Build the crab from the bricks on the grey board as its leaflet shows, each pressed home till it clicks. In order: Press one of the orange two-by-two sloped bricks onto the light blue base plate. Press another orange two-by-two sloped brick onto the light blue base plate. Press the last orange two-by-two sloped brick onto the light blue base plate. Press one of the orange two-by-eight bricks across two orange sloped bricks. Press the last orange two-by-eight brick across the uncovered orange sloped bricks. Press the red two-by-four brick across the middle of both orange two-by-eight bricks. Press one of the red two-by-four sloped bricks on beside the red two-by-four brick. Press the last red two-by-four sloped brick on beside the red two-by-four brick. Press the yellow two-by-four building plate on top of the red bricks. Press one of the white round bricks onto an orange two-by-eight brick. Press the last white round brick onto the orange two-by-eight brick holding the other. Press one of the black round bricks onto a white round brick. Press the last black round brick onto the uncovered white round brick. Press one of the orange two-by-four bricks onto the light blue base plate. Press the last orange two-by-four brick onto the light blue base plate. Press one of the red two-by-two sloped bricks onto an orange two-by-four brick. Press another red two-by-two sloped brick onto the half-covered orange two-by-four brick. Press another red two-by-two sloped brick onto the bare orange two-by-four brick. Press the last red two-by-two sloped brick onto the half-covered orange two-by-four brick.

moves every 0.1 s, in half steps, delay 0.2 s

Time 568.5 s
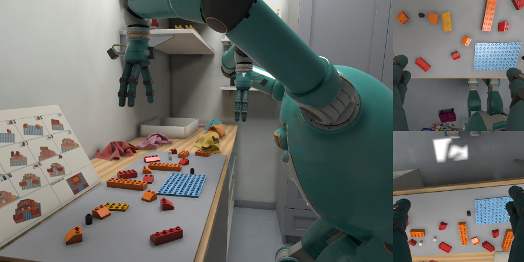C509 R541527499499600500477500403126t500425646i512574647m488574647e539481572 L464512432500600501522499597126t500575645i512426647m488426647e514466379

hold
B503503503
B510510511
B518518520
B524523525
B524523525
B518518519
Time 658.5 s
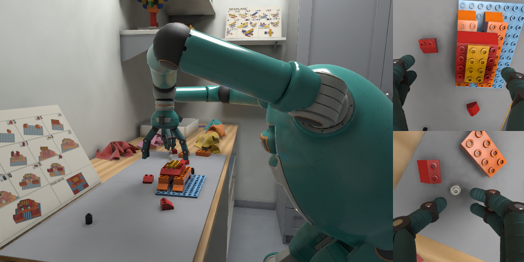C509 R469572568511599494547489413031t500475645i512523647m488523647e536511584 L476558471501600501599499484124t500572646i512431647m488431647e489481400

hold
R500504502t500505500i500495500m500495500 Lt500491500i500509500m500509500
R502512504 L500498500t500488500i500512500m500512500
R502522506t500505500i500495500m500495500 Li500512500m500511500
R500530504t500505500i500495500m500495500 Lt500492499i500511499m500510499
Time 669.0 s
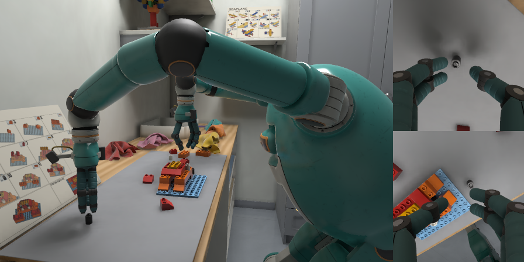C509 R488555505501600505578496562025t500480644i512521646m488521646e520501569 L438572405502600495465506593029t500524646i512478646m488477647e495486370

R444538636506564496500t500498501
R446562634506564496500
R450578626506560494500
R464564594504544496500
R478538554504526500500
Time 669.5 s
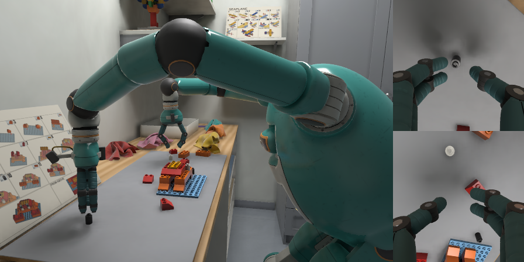C509 R474568544511599507599489505031t500475646i512523647m488523647e530505580 L438572405502600495465506593029t500524646i512478646m488477647e495486370

R490516524
hold
R498502500500500500500
R500500498
R500502498t500504500i500496500m500496500
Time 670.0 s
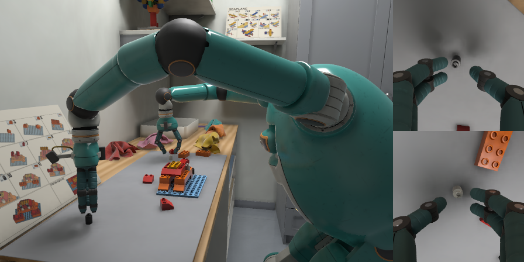C509 R472572549511599507599489497031t500475646i512523647m488523647e531507580 L438572405502600495465506593029t500524646i512478646m488477647e495486370

R500514496t500505500i500495500m500495500
R500528496t500505500i500495500m500495500
R502530498t500505500i500495500m500495500
R500522500t500505500i500495500m500495500
R500514498t500505500i500495500m500495500
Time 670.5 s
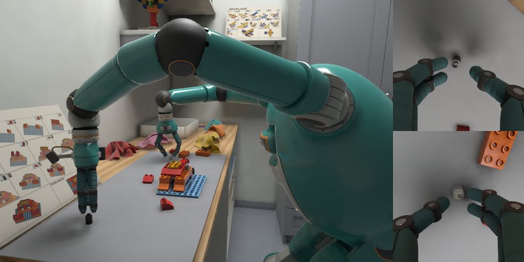C509 R472576548511599507599489497021t500481646i512518647m488518647e530509580 L438572405502600495465506593029t500524646i512478646m488477647e495486370

Rt500505500i500495500m500495500
R500502500t500505500i500495500m500495500
Rt500503500i500497500m500495500
Rt500500499i500499500m500495500
R502500496t500499499m500495500
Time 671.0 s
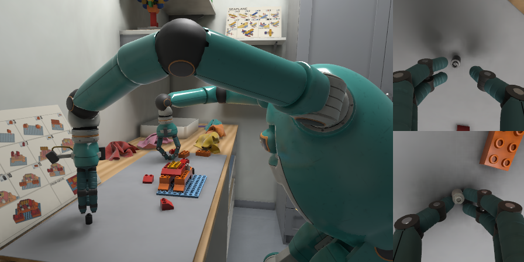C509 R472578548511599507599489497009t500486646i512514647m488511647e530510580 L438572405502600495465506593029t500524646i512478646m488477647e495486370

R506488482500494500500m500495500e498486498
R510470460500486500500t500504499i500496498m500498499
R520446418500472500500t500509497i500492497m500496497
R532428380500458500500t500513495i500489496m500494496
R538418360500450500500t500513495i500488496m500494497
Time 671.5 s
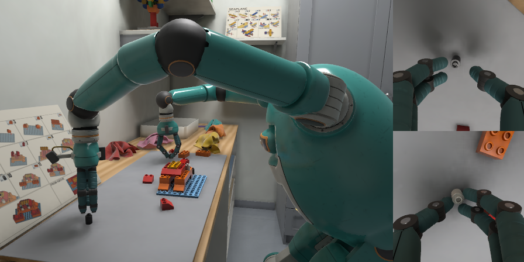C509 R474572539510599508599489508006t500487645i512513647m488505646e528507578 L438572405502600495465506593029t500524646i512478646m488477647e495486370

R540422356500448498500t500511495i500488495e444466434
R540446356502450498500t500510496i500486495
R538470358502450500500i500485494
R538488356500450500500
R538498356498450498500e448498392
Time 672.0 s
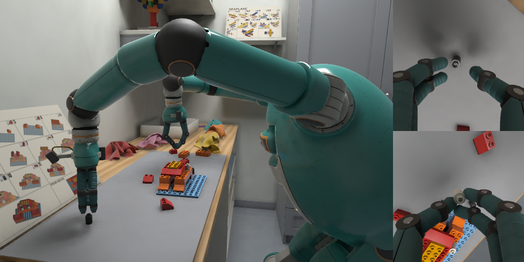C509 R484555500505599513585489552001t500489644i512514647m488500643e513501560 L438572405502600495465506593029t500524646i512478646m488477647e495486370

R538508358500450498500
R536514368500454500500
R526518402498466500500
R516518442498480500500
R506512476
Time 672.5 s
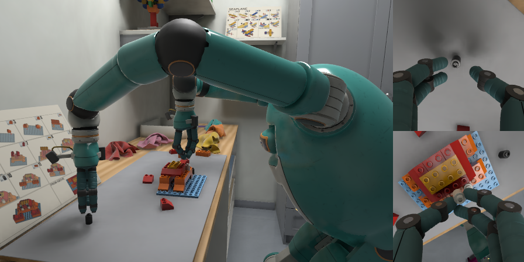C509 R493557465500599514556488582001t500489645i512514647m488500643e502502531 L438572404502600495465506593029t500524646i512478646m488477647e495486370

R502504494498498500500
hold
R500500500
R500502500502500500500
R498504500506500500500
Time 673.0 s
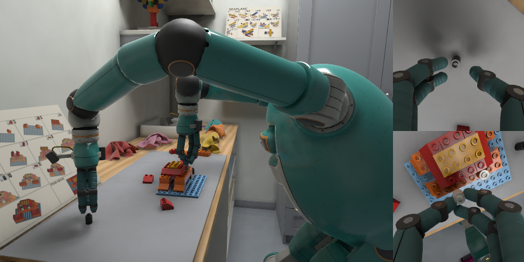C509 R494559462500599514553489584001t500489645i512514647m488500643e502503528 L438572405502600495465506593029t500524646i512478646m488477647e495486370

R498508500508500500500
R498516500506500500500
R498520500504500500500
R500520500
R500518500
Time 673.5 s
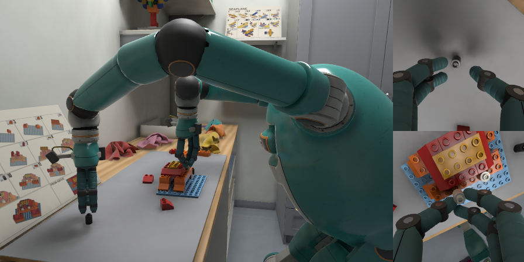C509 R493562462500598519553484583001t500489645i512514647m488500643e502504525 L438572405502600495465506593029t500524646i512478646m488477647e495486370

R498516500
R496514500
R496514500
R498514500
hold
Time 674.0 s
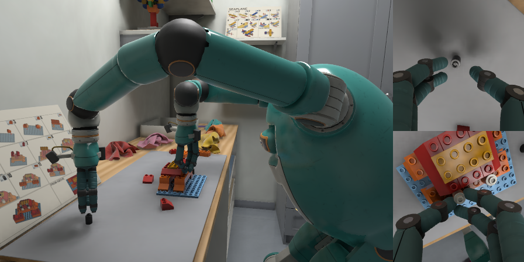C509 R493567462500598519553484583001t500489644i512514647m488500643e501507525 L438572405502600495465506593029t500524646i512478646m488477647e495486370

R500506500
Rt500508497
hold
Rt500506498i500488495
Rt500502499i500496499
Rt500499500i500501500m500501500
R502502500t500498500i500502500m500502500
R502496500t500496500i500502499m500504500
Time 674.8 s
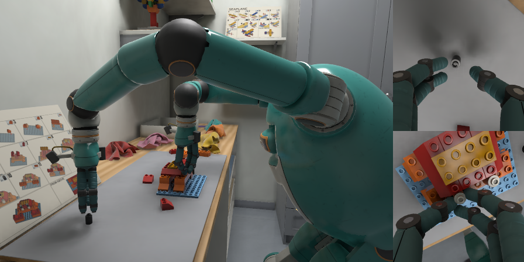C509 R493567462500598519553484583002t500490644i512516648m488501643e501507525 L438572405502600495465506593029t500524646i512478646m488477647e495486370

R504488500t500495500i500503499m500505500e500486500
R504482500t500486501i500511499m500518502
R504478500t500486501i500512499m500522503
R502476502498504500500t500488501i500508500m500519503
R504472508492522502500i500503500m500512502
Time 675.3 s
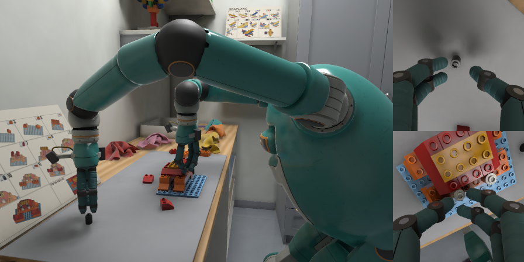C509 R493564462500598519553484584019t500480645i512522647m488511644e502504525 L438572405502600495465506593029t500524646i512478646m488477647e495486370

R510470516486540502500
R514482522482556504500
R516498524480562504500
R512508518484548504500m500501500
R508512510490528504500
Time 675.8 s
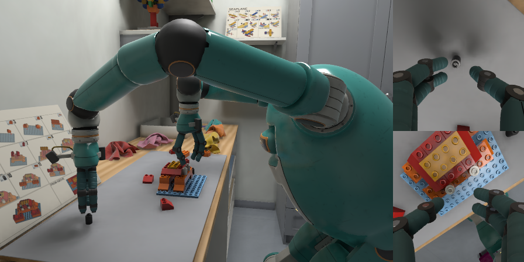C509 R496559466501600505581496559039t500472645i512528647m488527647e503504537 L438572405502600495465506593029t500524646i512478646m488477647e495486370

R504520502496512502500
R500524500e500508502
R500526500e500506500
R500524500
R500526502
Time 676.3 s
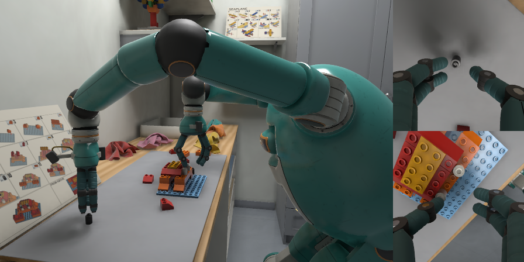C509 R497563467499600500588501548039t500472645i512528647m488527647e504506541 L438572404502600495465506593029t500524646i512478646m488477647e495486370

R502528504
R504528504t500497502
R504524506t500496503
R504504506
R504484506t500495504
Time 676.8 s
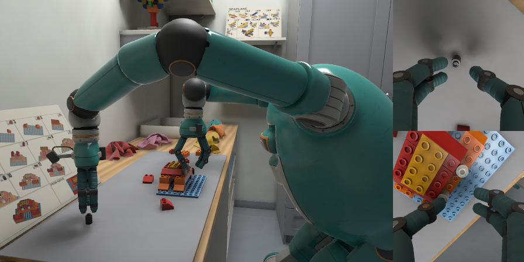C509 R497564466497600499588503548037t500474643i512528647m488527647e505507541 L439572405502600495465506593029t500524646i512478646m488477647e495486370

R500484504
R500490500t500499501
Rt500502499
hold
R500498502t500507499i500496500m500496500
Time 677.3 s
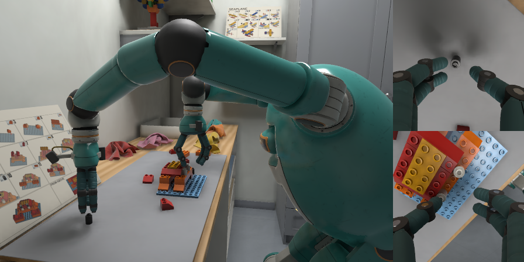C509 R497561467499600501588500548042t500469647i512528647m488527647e505505541 L438572405502600495465506593029t500524646i512478646m488477647e495486370

R500492514500502500500i500495500m500495500
R498486532500504498500t500502499i500498500m500499500
R496492572502508496500t500505498i500496499m500497499
R494508608502512494500t500501500i500498500m500498500
R492540626502516494500m500498500e554516608
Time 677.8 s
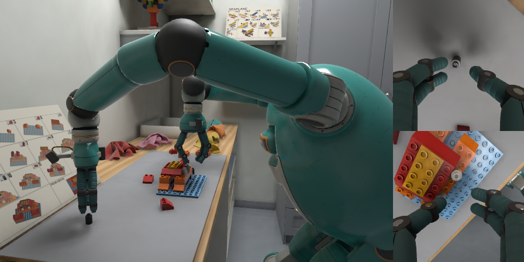C509 R497559472500600501589499546032t500475646i512524647m488524647e507505548 L438572405502600495465506593029t500524646i512478646m488477647e495486370

R492566620502514494500e558524598
R496560588502510496500
R498536548502506498500
R498516518
R498506506
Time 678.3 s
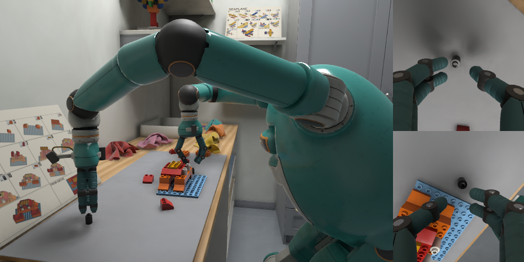C509 R496571500505600502593495536029t500476646i512522647m488522646e519510569 L438572405502600495465506593029t500524646i512478646m488477647e495486370

hold
hold
R500516498t500505500i500496500m500496500
R500532498t500506500i500495500m500495500
R500532498i500495500
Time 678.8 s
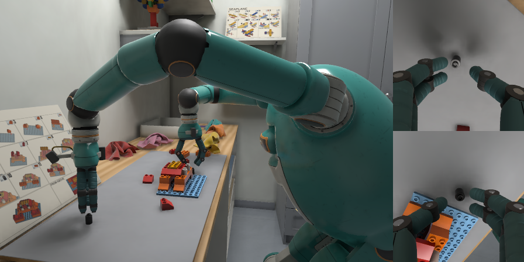C509 R496573501505600502593494535028t500477646i512522647m488522646e520511569 L438572405502600495465506593029t500524646i512478646m488477647e495486370

R498522500t500506500i500495500m500495500
R498512500t500506500i500495500m500495500
R500504500t500506500i500495500m500495500
Rt500506500i500495500m500495500
Rt500506500i500495500m500495500
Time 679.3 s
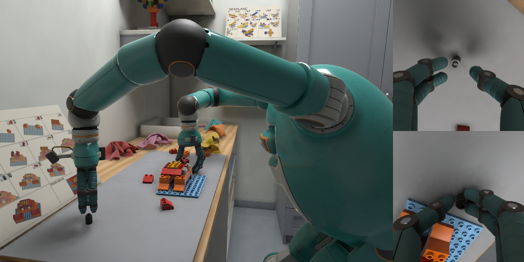C509 R496578501505600502593494535010t500487646i512514647m488514647e519513569 L438572405502600495465506593029t500524646i512478646m488477647e495486370

Rt500500499i500495500m500500499
R500498498t500503499i500499499m500498499
R500488492500504500500t500508497i500496498m500494498
R498472484500510500500t500513495i500494497m500491497
R496448464500522500500t500511495
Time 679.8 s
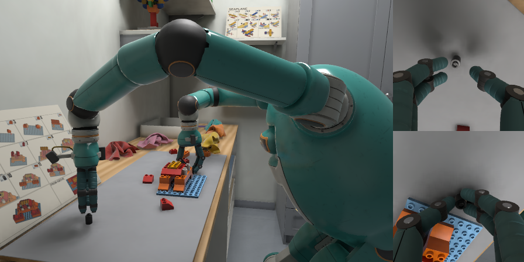C509 R496576500505600502594494533006t500489646i512511647m488513647e519513569 L438572405502600495465506593029t500524646i512478646m488477647e495486370

R494428444500534498500t500509496
R492420432500540498500i500494498m500491497
R492428428500542500500e466458440
R492454430502542500500
R492482436502538498500
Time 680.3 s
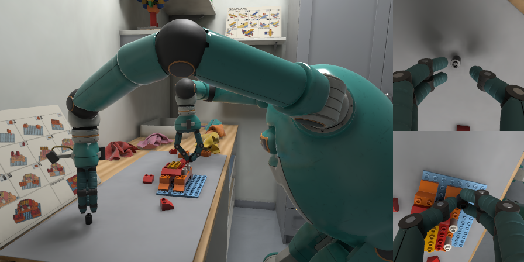C509 R494560486506600500600494505004t500491645i512510646m488513647e511505557 L438572405502600495465506593029t500524646i512478646m488477647e495486370

R494504454500526498500
R496508474498516500500
R498508490
hold
hold
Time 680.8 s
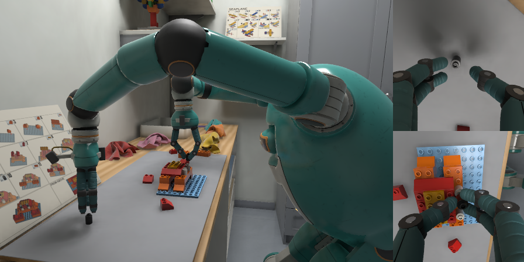C509 R492559475506600499598494483004t500491645i512510646m488513647e507504548 L438572405502600495465506593029t500524646i512478646m488477647e495486370

hold
R500504502
R498510504
R498512504m500490496
R500512502
R500514500
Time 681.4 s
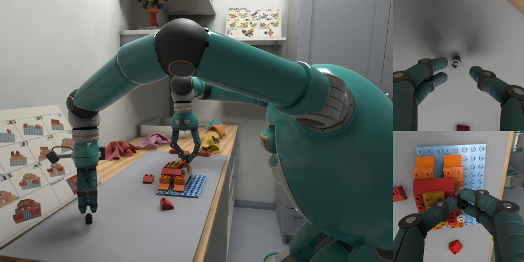C509 R492560476506600499598494483004t500491645i512510646m488513647e507505548 L438572405502600495465506593029t500524646i512478646m488477647e495486370

R500514500
R500510500
Rt500509496i500494498m500489496
Rt500510495i500493497m500488495
Rt500512495i500492497m500487495
Rt500509496i500494497m500490496 L500504500t500496500i500504500m500505500
R500508500t500503499i500498499m500497499 L500516498t500495500m500506500
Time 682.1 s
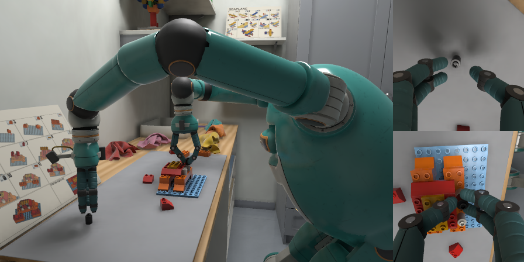C509 R492562476506600499598494483004t500491645i512510646m488513647e507506549 L438572405502600495465506593029t500524646i512478646m488477647e495486370

Rt500499500i500501500m500501500 L498530498t500495500i500504500
R502502502t500497500i500502500m500502500 L498532498t500495500i500505500m500506500
R502498502t500496500i500503500m500503500 L498522498t500495500m500506500
R504490502t500495500i500504500m500504500 L500512500t500495500i500504500m500506500
R506482502t500485500i500514500m500512499 Lt500495500i500505500m500506500
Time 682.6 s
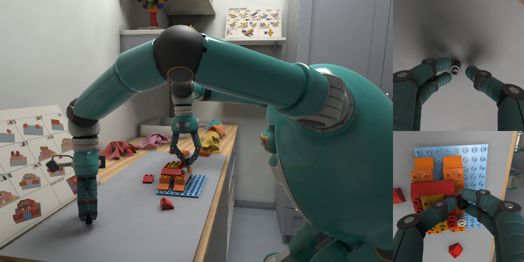C509 R492562476506600499598494484009t500489645i512512646m488516647e507506549 L438578404502600495465506593015t500517646i512484646m488485647e494489370

R510474500t500484500i500515500m500514499 Lt500495500m500506500
R518472498500500504500m500509500 Lt500495500i500505500m500506500
R528480494502500508500i500506500m500503500 Lt500498499i500502499m500503499
R534492492502500510500 Lt500493497i500505498m500506497
R528502492502500506500e498490492 L500496498t500488494i500509496m500509495
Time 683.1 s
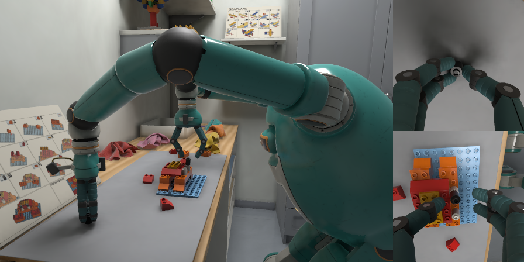C509 R496556476503600500599497483039t500472645i512527646m488528646e508503549 L438578404502600495465506593006t500513646i512487647m488490648e494489370

R516506494502500504500e498492494 L500490500t500487493i500510496m500509495
R506508498 L500482500t500487494i500511496m500509496
R502512500 L500476500
R500518500 L500476500m500506498
R500522500 L500478500i500513495m500503499
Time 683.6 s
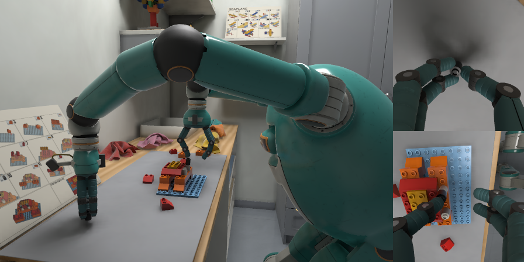C509 R500558475499600501599501483039t500471645i512528646m488528646e507502548 L438575404502600495465506593002t500510645i512487647m488495645e494487370

R502526500t500500501 L500482500
R504528498500500496500t500500502 L498488500
R504528498 L498496500
R504524500t500499503
R506506500
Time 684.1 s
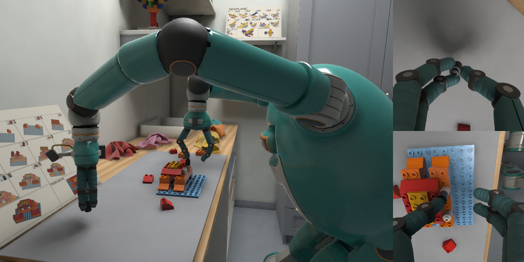C509 R499559475496600501598504482038t500473644i512528646m488528646e507503548 L439571404502600495465506593002t500510645i512487647m488495645e495486369

R506486500t500498503
R504484500t500499502
hold
R500498500t500500499
Rt500501499
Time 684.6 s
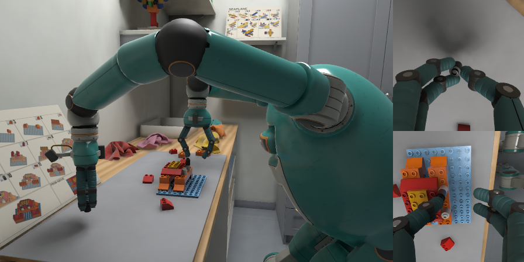C509 R500556475499600501599501483040t500471647i512528646m488528646e507502548 L438571404502600495465506593002t500510645i512487647m488495645e495486369

R500498502500502500500t500497499i500503500m500503500 L502498502500498500500i500514494m500502499
R500490512500512500500t500489499i500511500m500511500 L512488514498492500500
R502478530500530500500t500481499i500519500m500519500 L528474530498484500500
R504470562500560500500t500482500i500518500m500518500 L556450564498470502500e512452512
R506470588500588500500 L582436592498454502500e516436522
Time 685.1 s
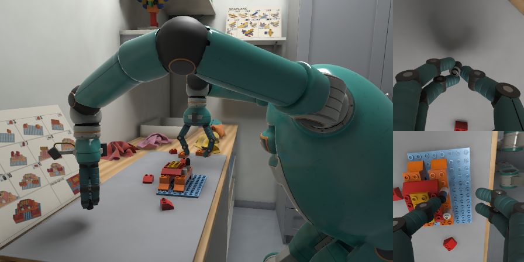C509 R500554478500600501596501473058t500462645i512536646m488536647e509500551 L441568407503600494459507591002t500510645i512487647m488495645e496483370

R508482602500602500500i500506500 L596446608496446500500
R508494606500606498500e572480594 L598468608496444498500
R506500606500608498500e580482586 L598486608496444498500
R508500604500608498500e586484580 L598496610498444498500
R508502606500608500500 L600502612498442498500
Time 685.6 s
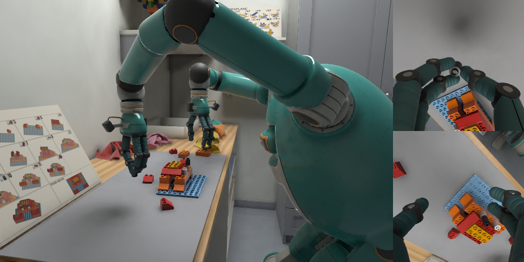C509 R503550507500600500528500404081t500450646i512549647m488548646e526494574 L468556437506600492420509559002t500510645i512487647m488495645e498469380

R508500606500608500500 L596502608498444498500m500501500
R508502606500608498500 L586506596498450498500
R506500606500608498500 L572506580500458498500e508482572
R506504604502606500500 L542508548500474498500
R506512604502606500500 L516510518500488498500
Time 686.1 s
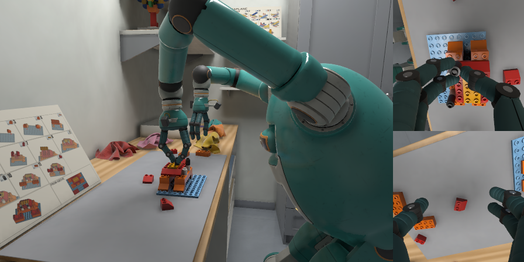C509 R505550533500600499441500419082t500450646i512549647m488548646e552492591 L490557461510599493403511521002t500510645i512487647m488495645e498463402

R506536604500608500500 L502508504
R506564606500608498500 L500504500
R506580604500606498500
R506582596502598500500
R506562572502574500500
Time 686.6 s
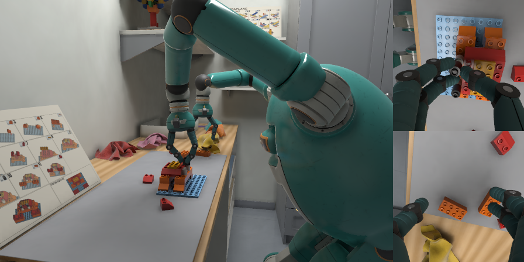C509 R508564564501600499401501514082t500450646i512549647m488548646e572491596 L492559464511599494402512516002t500510645i512487647m488495645e498463404

R504538544500544500500
R500516518500520502500
hold
hold
R500500500
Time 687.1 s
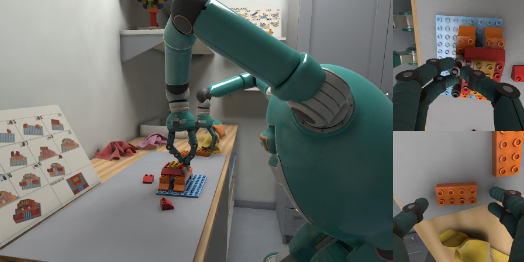C509 R509572572500600500410500543082t500450646i512549647m488548646e576491596 L492559464511599494402512516002t500510645i512487647m488495645e498463404

R500500500 Li500515493m500501501
L500502500
L498508500502500496500
L498512500504500494500
L498512500502500494500
